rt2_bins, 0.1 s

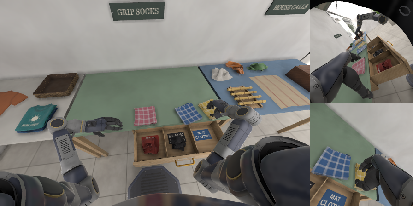R 430 -409 932, 17 0 -99, 98 -1 17, 33, tips 15 23 124, 21 70 126, 4 71 125, -13 71 122, -27 73 109. L 370 210 918, 6 -42 -91, -11 90 -42, 96, tips 15 18 120, 21 -108 123, 4 -112 122, -12 -113 118, -28 -110 98. Base. Camera 107 -9 1491, 61 -7 -79, -12 -99 0

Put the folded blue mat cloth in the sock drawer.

0 130 133 127 128 130 140 162 128 128 128 128 128 128 128 128 128 128 128 128 128 128 128 128 128 128 128 128 128 0 128 128 128 128 128 128 128 128 128 128 128 128 128 128 128 128 128 128
